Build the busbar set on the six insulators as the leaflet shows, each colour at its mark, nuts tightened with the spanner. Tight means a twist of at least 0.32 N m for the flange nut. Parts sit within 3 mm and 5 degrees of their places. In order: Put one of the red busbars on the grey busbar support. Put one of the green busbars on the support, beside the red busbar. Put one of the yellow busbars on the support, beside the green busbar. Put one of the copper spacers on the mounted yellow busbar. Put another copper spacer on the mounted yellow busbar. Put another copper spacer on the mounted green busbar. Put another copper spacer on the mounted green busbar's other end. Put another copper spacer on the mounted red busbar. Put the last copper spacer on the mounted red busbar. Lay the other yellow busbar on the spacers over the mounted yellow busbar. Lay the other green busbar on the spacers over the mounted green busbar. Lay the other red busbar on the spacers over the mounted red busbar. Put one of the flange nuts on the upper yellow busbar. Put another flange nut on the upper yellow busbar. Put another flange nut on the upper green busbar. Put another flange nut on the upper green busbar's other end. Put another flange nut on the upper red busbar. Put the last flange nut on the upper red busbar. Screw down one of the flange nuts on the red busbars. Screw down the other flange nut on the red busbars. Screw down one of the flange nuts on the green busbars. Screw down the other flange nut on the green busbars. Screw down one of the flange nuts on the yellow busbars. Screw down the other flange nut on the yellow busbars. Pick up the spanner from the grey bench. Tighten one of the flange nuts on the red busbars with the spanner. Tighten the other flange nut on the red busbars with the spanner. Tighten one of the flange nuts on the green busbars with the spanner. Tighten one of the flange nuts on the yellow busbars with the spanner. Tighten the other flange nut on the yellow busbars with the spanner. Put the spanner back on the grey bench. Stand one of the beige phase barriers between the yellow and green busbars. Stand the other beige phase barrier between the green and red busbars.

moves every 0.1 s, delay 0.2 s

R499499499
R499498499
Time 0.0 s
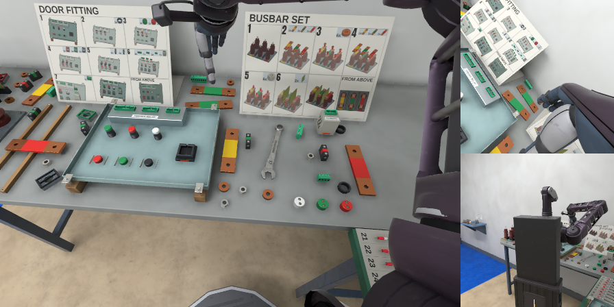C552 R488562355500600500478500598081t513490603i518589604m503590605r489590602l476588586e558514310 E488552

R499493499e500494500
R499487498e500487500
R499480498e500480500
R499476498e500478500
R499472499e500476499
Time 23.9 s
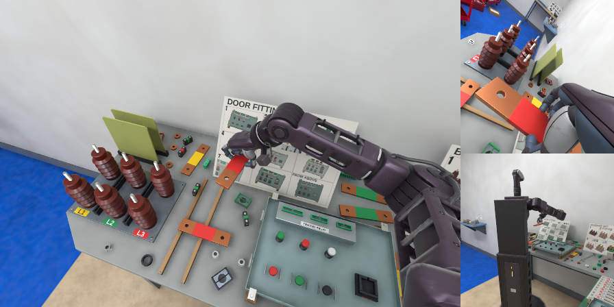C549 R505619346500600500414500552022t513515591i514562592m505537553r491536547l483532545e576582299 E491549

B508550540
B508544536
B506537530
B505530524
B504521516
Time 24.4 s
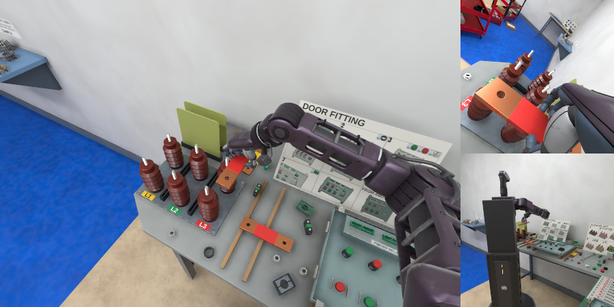C549 R506619346500600500414500552022t513515591i514562592m505537553r491536547l483532545e579582299 E491549

B503512510
hold
hold
hold
hold
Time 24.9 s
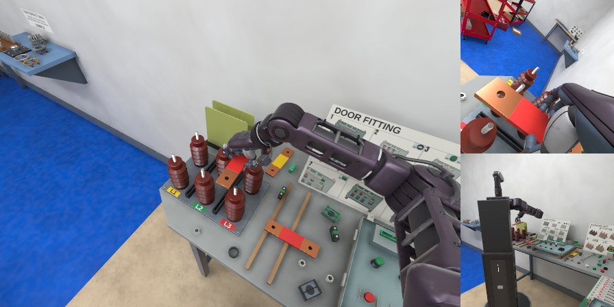C549 R506619346500600500414500552022t513515591i514562592m505537553r491536547l483532545e581582298 E491549

hold
R502508501498500501500
R509518504495500503500
R513524504494500503500
R510522504494500503500
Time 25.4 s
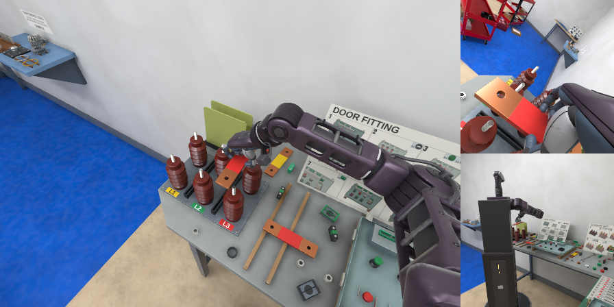C549 R506621347499600498414500552022t513515591i514562592m505537553r491536547l483532545e581584297 E491549

R505518502
R501513500
R500506498500500500500
R500501498
hold
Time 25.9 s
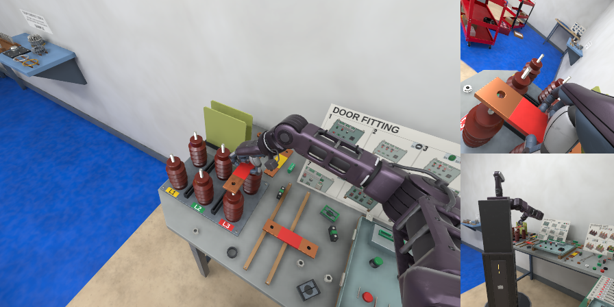C549 R510631348496599491414501552022t513515591i514562592m505537553r491536547l483532545e581587296 E491549

hold
hold
hold
hold
R499497499
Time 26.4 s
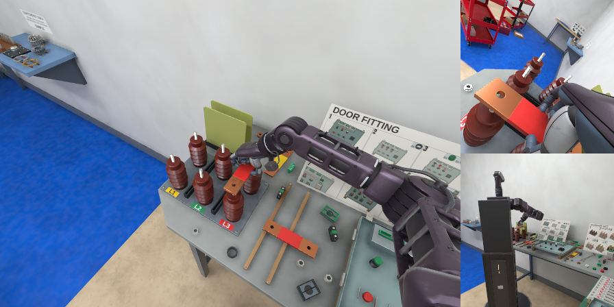C549 R510631348496599491414501552022t513515591i514562592m505537553r491536547l483532545e580587296 E491549

hold
hold
hold
R501498499
R502498498
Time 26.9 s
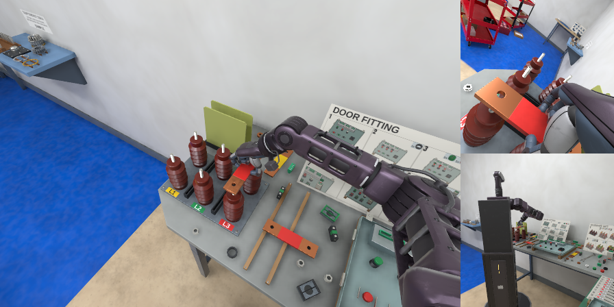C549 R510631348496599491414501552022t513515591i514562592m505537553r491536547l483532545e580587296 E491549

hold
hold
R499498499
hold
hold
R499499499
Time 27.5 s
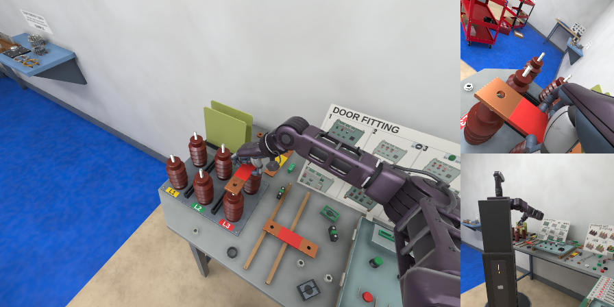C549 R511631348496599491414501552022t513515591i514562592m505537553r491536547l483532545e581587295 E491549

R499499499500501500500
R498501498
R498501498
R499502498
R500501499
hold
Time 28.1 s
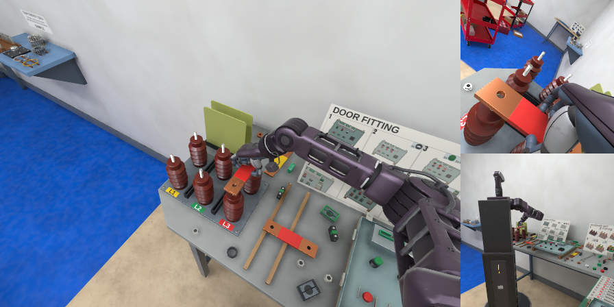C549 R510632348495599491415501552022t513515591i514562592m505537553r491536547l483532545e581587295 E491549

R499499499
hold
hold
hold
R499503498
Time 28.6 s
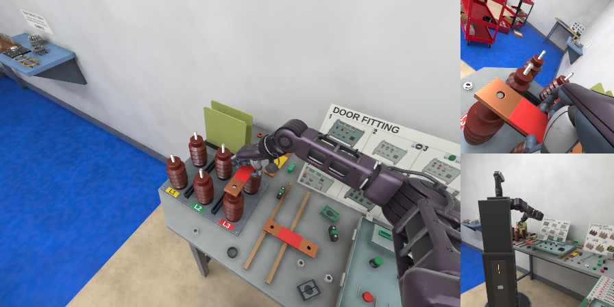C549 R510633348495599491415501552022t513515591i514562592m505537553r491536547l483532545e581588295 E491549

R499508498
R499511498
R500511499
R500511499
R500510499
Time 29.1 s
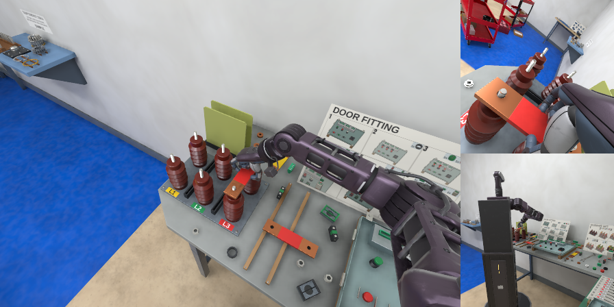C549 R510638348495599491415501552022t513515591i514562592m505537553r491536547l483532545e580589295 E491549

hold
R499501499
hold
hold
hold
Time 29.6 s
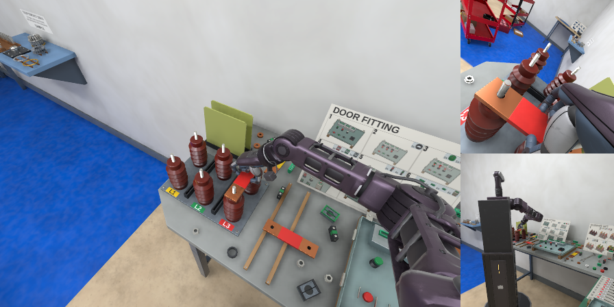C549 R510641348495599491415501552022t513515591i514562592m505537553r491536547l483532545e579591294 E491549

R499499498t500508498i501492497
Rt500501500i500499500
Rt500498500i500502500
Rt499496500i499504500
Rt499492501i499508500m500500502r500500501l500500501
Ri499507501m500500505r500499504
Rt500497500i500503500m500499506r500499503l500501503
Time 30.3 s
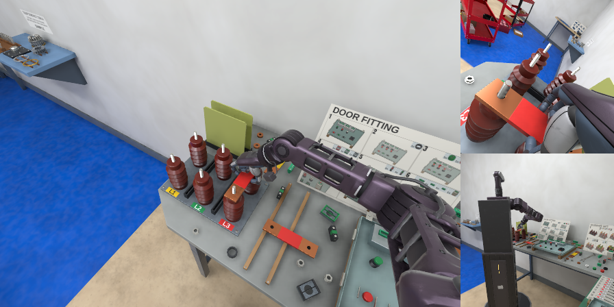C549 R510641348495599491415501552030t512510592i513568592m505537553r491536548l483532545e579591294 E491549

Rm500499506r500498503
R499494499t500501500i500499500m500500504r500499503l500500502
R499483499r500499503
R499469499502500499500m500500501l500500502
R499458499505500497500m500500501r500500502
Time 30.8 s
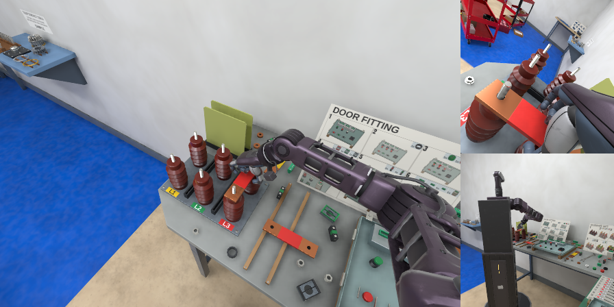C549 R510638348495599491415501552033t512508592i513570592m505537561r492534553l482532549e580590295 E491549

R499456499506500497500
R499459498506500497500
R499472498504500498500r500500501
R499486499
hold
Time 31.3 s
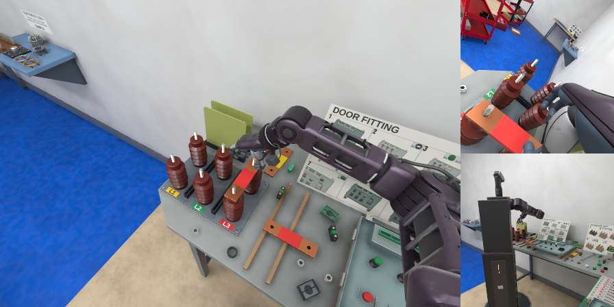C549 R511620348500600500415500553033t512508592i512570592m505537562r492534555l482533550e583583297 E491549

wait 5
R499500499
hold
hold
B501498496
B505493486
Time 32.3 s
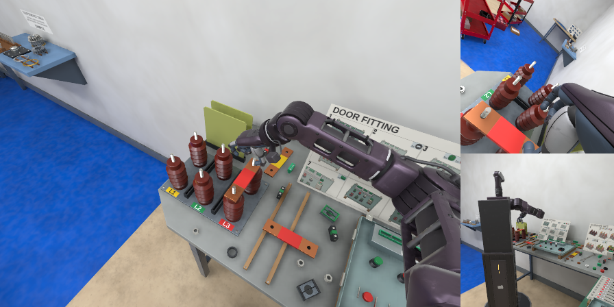C549 R510619348500600500415500552033t512508592i512570592m505537562r492534556l482533550e583582297 E491549

B511487472
B517480457
B522473444
B526468435
B527465429
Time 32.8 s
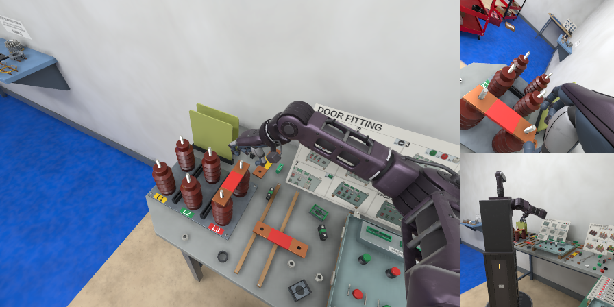C549 R511619348500600500415500552033t512508592i512570592m505537562r492534556l482533550e584582297 E491549

B528464425
B528464425
B527465428
B525468434
B522472443
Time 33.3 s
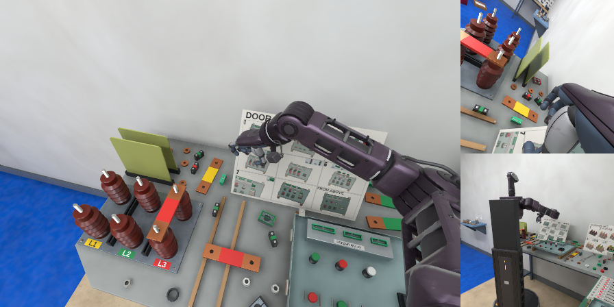C549 R511619348499600500415500552033t512508592i512570592m505537562r492534556l482533550e586582296 E491549

B517479455
B511486470
B506493485
hold
hold
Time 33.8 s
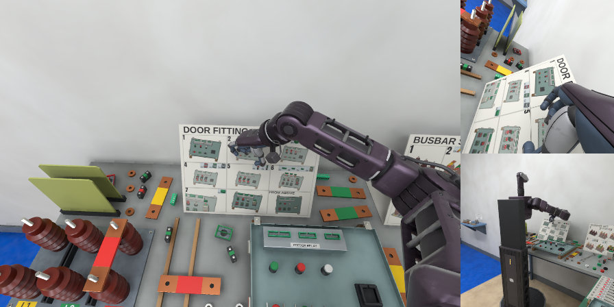C549 R510619348499600500415500552033t512508592i512570592m505537562r492534556l482533550e582582296 E491549

hold
hold
hold
hold
hold
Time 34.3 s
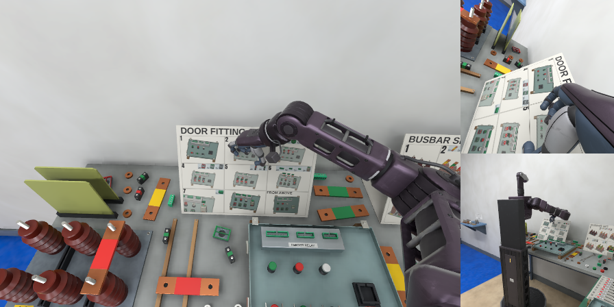C549 R510619348500600500415500552033t512508592i512570592m505537562r492534556l482533550e583582297 E491549

hold
R515499501500506500500t500501499i500500499
R533498503500512500500
R548497504500517500500
R554497504500520500500
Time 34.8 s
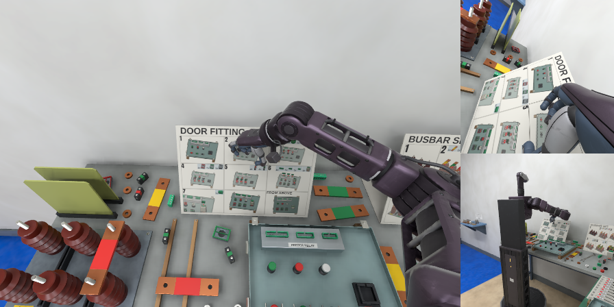C549 R517619349500600500419500559032t512508591i513570592m505537562r492534556l482533550e587581294 E491549

R557497505500521500500
R557497505500521499500
R556497505500521499500
R556497505500521499500
R557497505500522500500
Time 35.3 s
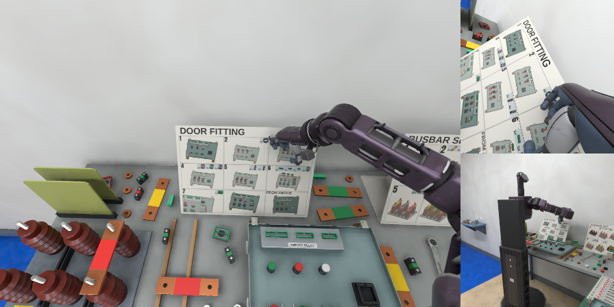C549 R541618352500600500441500581032t512509591i513570592m505537562r492534556l482533550e600575282 E491549

R556497505500521500500
R556496506500521499500
R557497506500521499500
R556498506500521499500
R552501505500519499500
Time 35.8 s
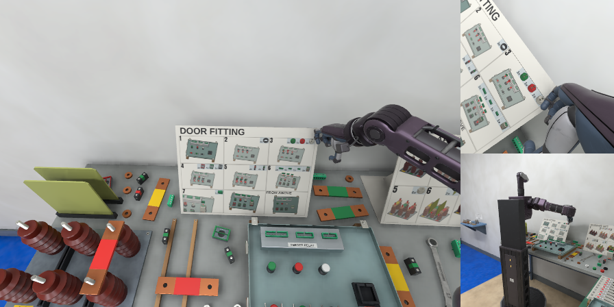C549 R570616355500600500475500597032t512509591i513570592m505537562r492534556l482533550e608567272 E491549

R543507504500516499500
R532514503500512500500
R520520502500508500500
R513524501501505499500
R506528500501503499500
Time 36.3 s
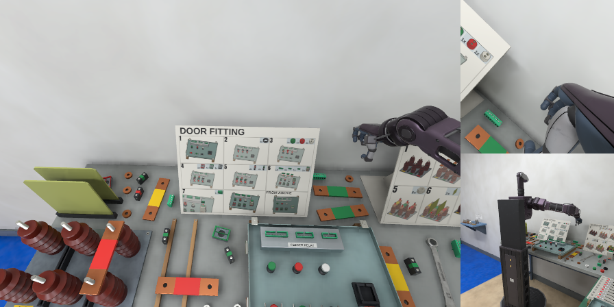C549 R593621357499600499503501600032t512509591i513570592m505537562r492534556l482533550e609566270 E491549

R503531500
R500535499500501500500e495511505
R499536499e494513506
R499536500
R499536499
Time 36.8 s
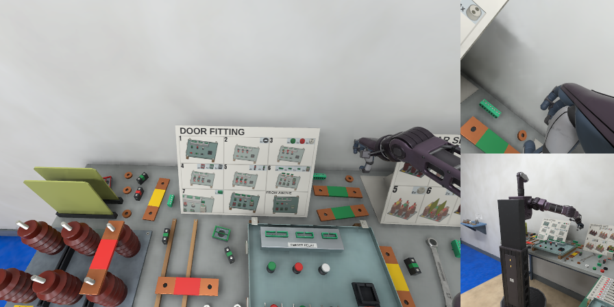C549 R596637358499600500506500600032t512509591i513570592m505537562r492534556l482533550e607572272 E491549

R499536499
R499537499
R499537499
R499536499
R499533500
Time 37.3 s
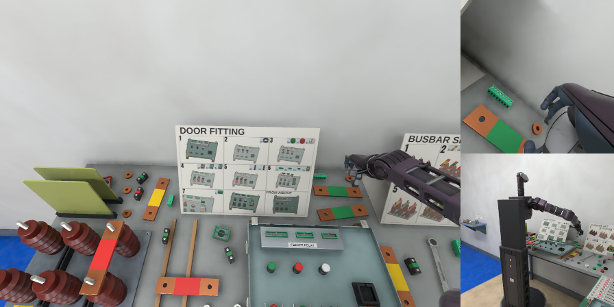C549 R596654358499600500506500600032t512509591i513570592m505537562r492534556l482533550e601582275 E491549

R499529499
R499517499
R499506499
hold
R499499499
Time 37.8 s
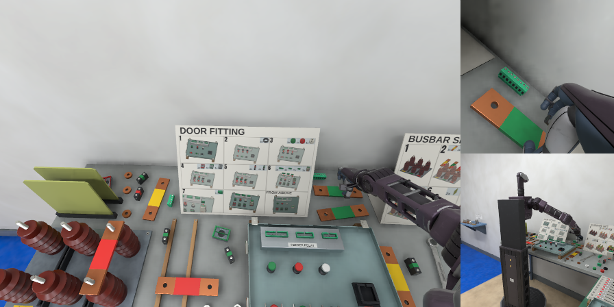C549 R596667357499600500506500600032t512509591i513570592m505537562r492534556l482533550e596589277 E491549

hold
hold
hold
R498499500
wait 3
R499507499
R499514499
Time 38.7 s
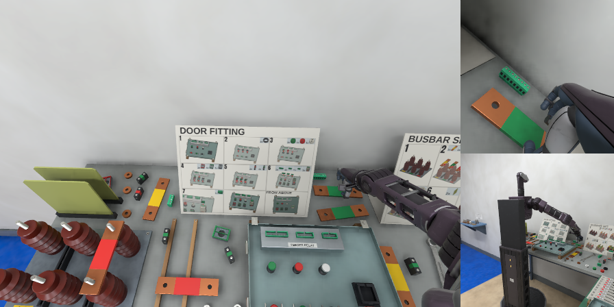C549 R595667358500600500506500600032t512509591i513570592m505537562r492534556l482533550e596589277 E491549

R499517499
R499514499
R499512499
R499510499
R498506499
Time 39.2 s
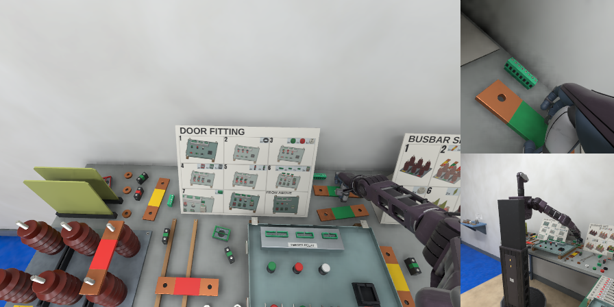C549 R596675358500600500506500600032t512509591i513570592m505537562r492534556l482533550e592593279 E491549

R499502499
hold
Rt501499501
Ri500500501
hold
R498500499
hold
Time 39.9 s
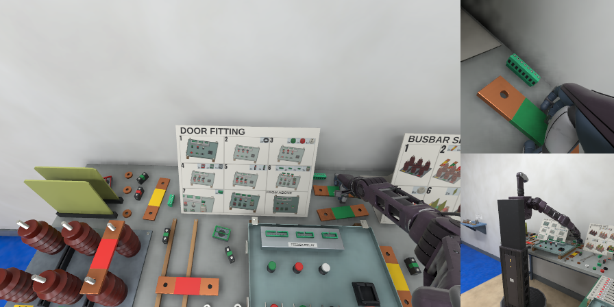C549 R596676358500600500507500600032t513509591i513570592m505537562r492534556l482533550e591594280 E491549

hold
hold
Rt501504499i501495499
Rt501505499
hold
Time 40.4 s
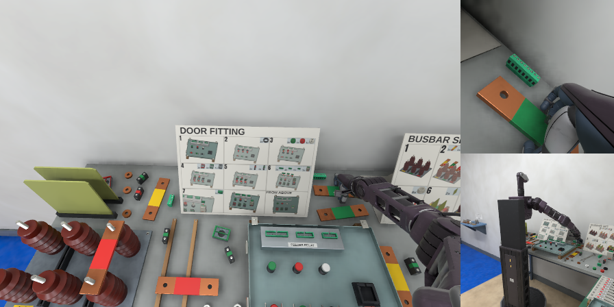C549 R596675358500600500506500600031t513509591i513569592m505537562r492534556l482533550e591594280 E491549

Rt500505500i500495500
R499499499t500504500
Rt500499500i500498500
Rt500504499i501495499m500500499r500500499l500500499
Rt501511497i502490496m500500497r500500497l501500498
Rt501516496i502486494
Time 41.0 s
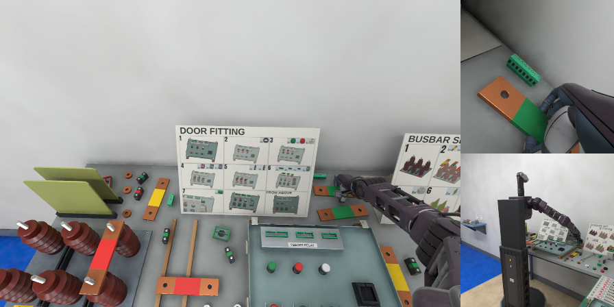C549 R596676358500600500506500600024t513514591i514563591m505537562r492534555l482533550e591594280 E491549

Ri502486495m500500497r500500498l501500498
R499498499t501516496i502485495m500500497r500500498l501500498
R499494499r500500498
R499490499m500500497r500500498l500500498
R499486500
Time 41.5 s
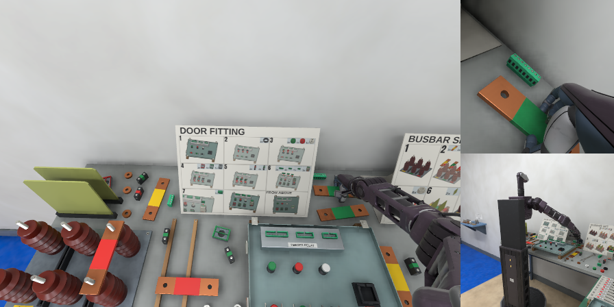C549 R595675357500600500506500600022t513515591i514562592m505537557r492534551l483533547e591593279 E491549

R498483499m500500498r500500498l500500498
R498472499m500500498r500500498
R499461499
R499449499
R499441499i503484493m500501499r500501499l500501499
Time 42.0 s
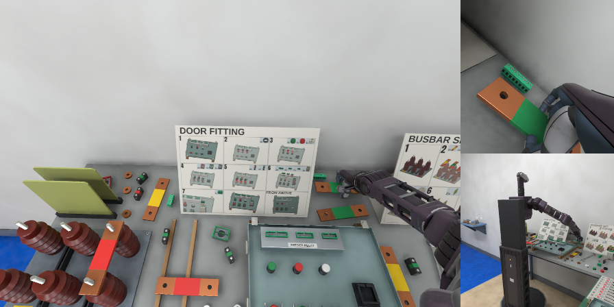C549 R595665357500600500507500600022t513515591i514562592m505537554r492533549l482533545e597588276 E491549

R499436499
R498435499
R498436499
R497439499500499500500r500501499l500501499
R491445498500497500500
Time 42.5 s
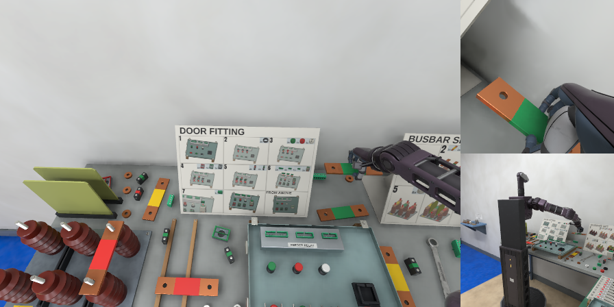C549 R595636357500600500507500600022t513515591i514562592m505538553r492534548l482534544e607572271 E491549

R483454497499494500500
R471466496500491500500
R460477496500487500500r499501499e499494505
R450489494500483500500
R444496493500481501500
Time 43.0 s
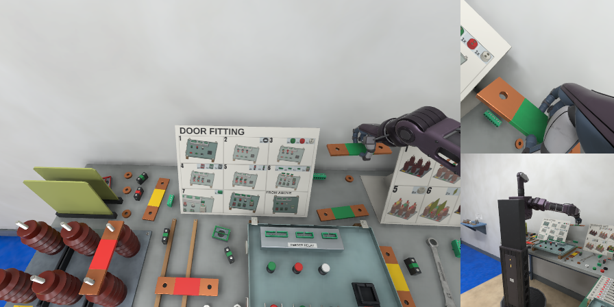C549 R585616356500600500495500600022t513515591i514562592m505538553r492535547l482535543e609565270 E491549

R439501492500480501500
R439500492500479500500
R438501492500479500500
R439501492500479500500
R439501492500479500500
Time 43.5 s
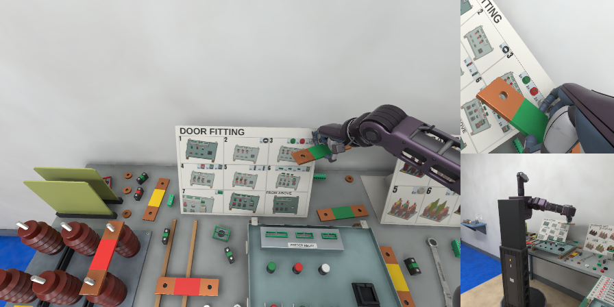C549 R554617352500600500458500591022t513515591i514562592m505538553r491536547l482535543e604571277 E491549

R439500492500479500500
R438500491500479501500
R438500492500479501500
R439500492500480500500e470511527
R442501492500480500500
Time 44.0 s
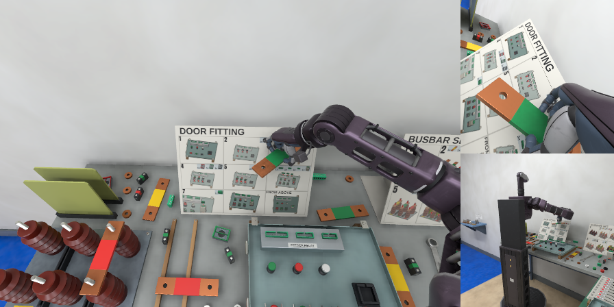C549 R526618349500600500431500572022t513515591i514562592m505538553r491536547l482535543e593580289 E491549

R450500493500483500500
R461500494500487500500
R477498496500493500500
hold
hold
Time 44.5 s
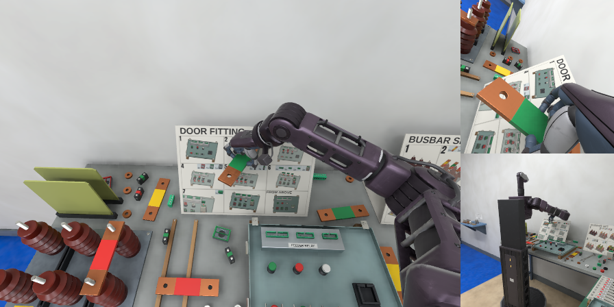C549 R505619346501600500415501552022t513515591i514562592m505538553r491536547l482535543e580583298 E491549

hold
hold
Rt502516495l501498502
hold
hold
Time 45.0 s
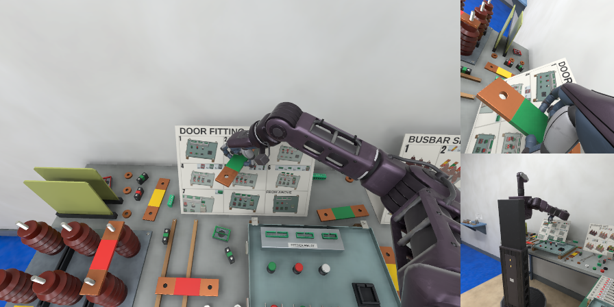C549 R505619347500600500415500552022t514515591i514562592m505538553r491536547l482534543e579583299 E491549

Rl501499502
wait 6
R499498498
hold
hold
R499498498
hold
hold
hold
B499503504
B497512514
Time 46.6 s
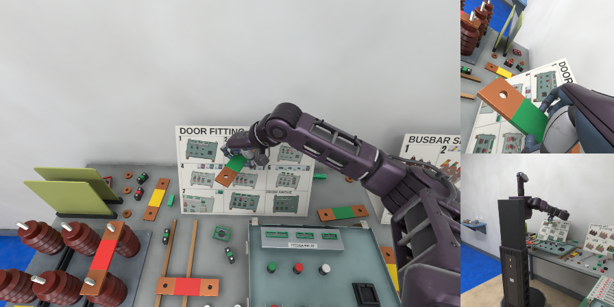C549 R505619346500600500415500552022t514515591i514562592m505538553r491536547l483532546e579584298 E491549

B494524528
B490537543
B486547556
B484556566
B482561573
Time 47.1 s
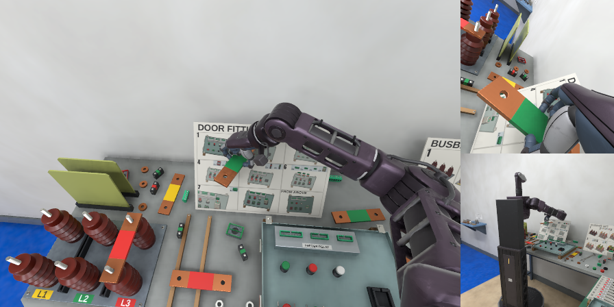C549 R503619346500600500415500552022t514515591i514562592m505538553r491536547l483532546e573584299 E491549

B481563576
B481561574
B482558570
B484552563
B487544554
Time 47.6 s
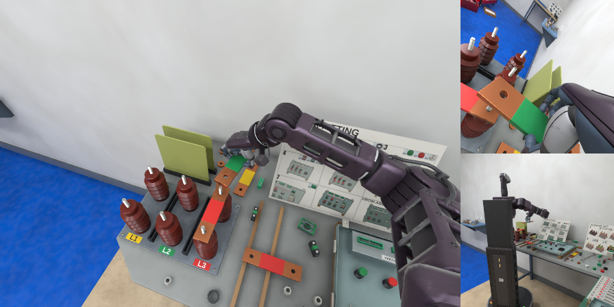C549 R505619346500600500415501552022t514515591i514562592m505538553r491536547l483532546e581583298 E491549

B491534540
B494521525
B498509510
R504498499500499501500
hold
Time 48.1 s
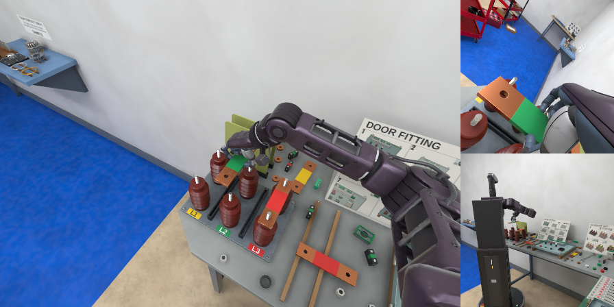C549 R505619346501600500415501552022t514515591i514562592m505538553r491536547l483532546e581584299 E491549

hold
hold
hold
hold
hold
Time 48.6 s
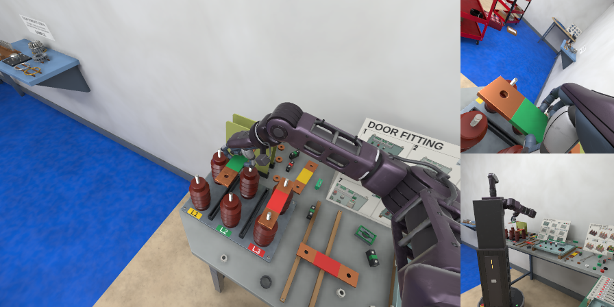C549 R505619346500600500414500551022t514515591i514562592m505538553r491536547l483532546e579584298 E491549

R500500498
R502508496499499500500
R505517493498499500500
R508522492498499501500
R507522492498499501500
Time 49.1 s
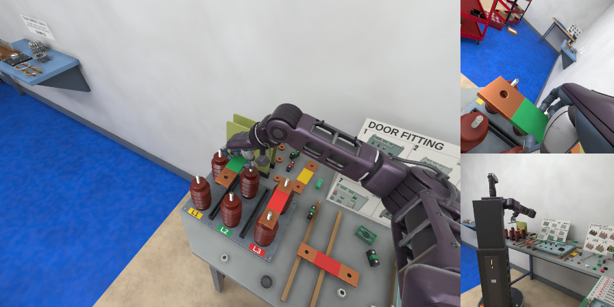C549 R505621345500600499414501551022t514515591i514562592m505538553r491536547l483532546e580585297 E491549

R504517495
R501513497
R500507498
R499502498
hold
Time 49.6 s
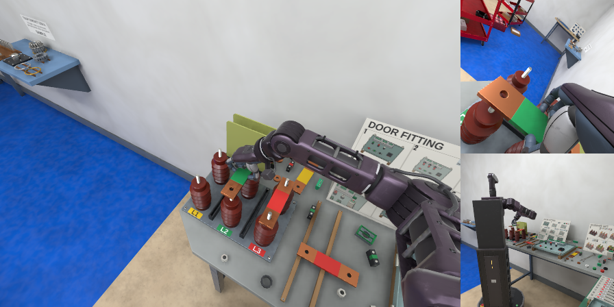C549 R508631343499600496413501550022t514515591i514562592m505538553r491536547l483532546e582588294 E491549

hold
R499497499500499499500
hold
R499499499
R499501498
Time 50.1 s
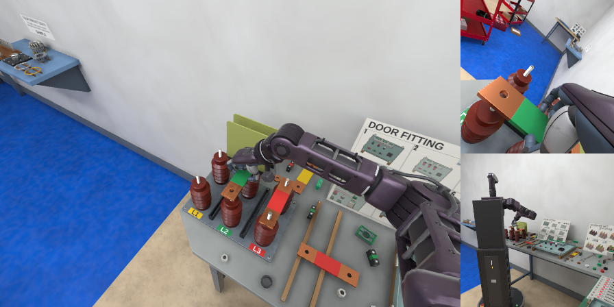C549 R508631343500600496413501549022t514515591i514562592m505538553r491536547l483532546e581588294 E491549

R499502498
R499502498
hold
R499499499
hold
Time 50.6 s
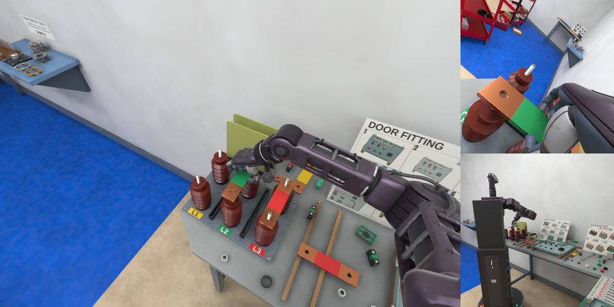C549 R508633343500600496413502549022t514515591i514562592m505538553r491536547l483532546e581589294 E491549

hold
R499503499
R499508498
R499512498
R499512498
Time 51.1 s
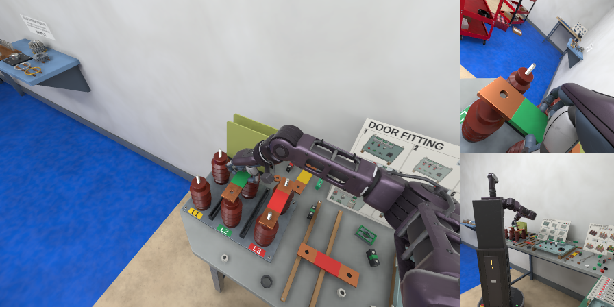C549 R508634343500600496413502549022t514515591i514562592m505538553r491536547l483532546e581589294 E491549

R499511499500500500500
R500510499
R500506499
hold
R499498498
